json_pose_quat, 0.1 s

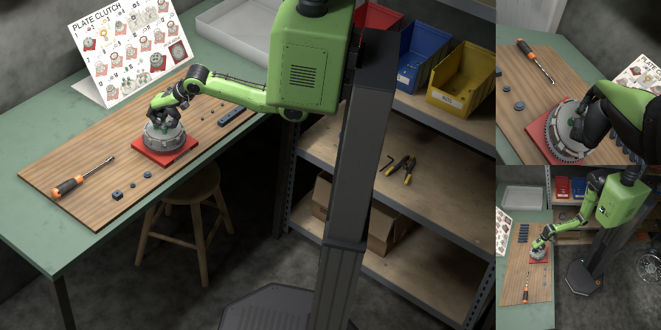R 473 -203 965, 0 0 -100, 99 -14 0, 4, tips 18 33 106, 19 60 108, 6 43 70, -10 41 62. Base. Camera -66 1304 2317, 13 -71 -69, -98 -21 4
{"arm": {"position": [0.473, -0.203, 0.965], "rotation": [0.000, -0.756, -0.654, 0.000], "gripper": 0.004, "thumb": [0.018, 0.033, 0.106], "index": [0.019, 0.060, 0.108], "middle": [0.006, 0.043, 0.070], "ring": [-0.010, 0.041, 0.062]}, "base": [0.000, 0.000, 0.000]}

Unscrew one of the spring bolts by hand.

{"arm": {"position": [0.473, -0.204, 0.965], "gripper": 0.000, "thumb": [0.019, 0.042, 0.103], "index": [0.020, 0.050, 0.105], "middle": [0.006, 0.044, 0.070], "ring": [-0.010, 0.041, 0.061]}}
